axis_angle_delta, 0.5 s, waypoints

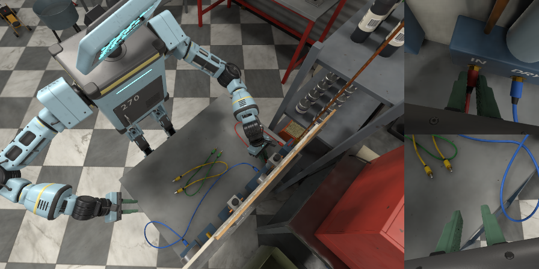R 402 -330 125, 37 54 -75, 82 -57 -1, 29. L 657 275 65, 56 2 -83, 3 -100 0, 15. Base. Camera 717 -179 1096, -33 28 -90, 69 72 -3

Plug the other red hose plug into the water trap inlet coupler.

right position: 0.2 0.0 -0.1; rotation: -0.02 1.00 0.02 0.1
left position: -0.2 0.1 0.2; rotation: 0.00 -0.99 0.13 1.6; gripper: 0.0
base: 0.1 0.0 0.0
